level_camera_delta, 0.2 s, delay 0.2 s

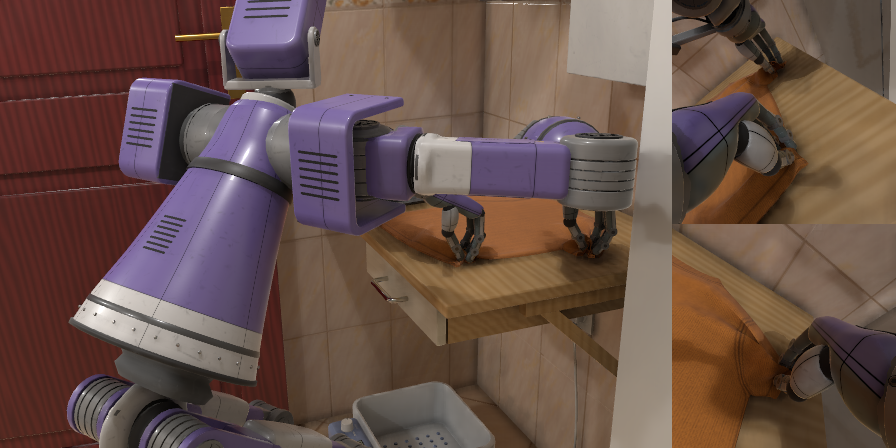R 431 467 1170, 4 100 -2, 99 -4 10, 0, tips 17 43 122, 22 59 125, 4 58 125, -12 54 122. L 206 469 1155, 1 100 -2, -98 1 -22, 0, tips 17 -43 123, 26 -56 125, 4 -57 125, -12 -51 122. Base. Camera 1268, -2 33 94, 100 5 0

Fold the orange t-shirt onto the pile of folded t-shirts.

R498469510491500498499t503526487i498481492m500491496r500499500 L498483505490500497500t503472485i494518492m501510496r500500500 B500500500
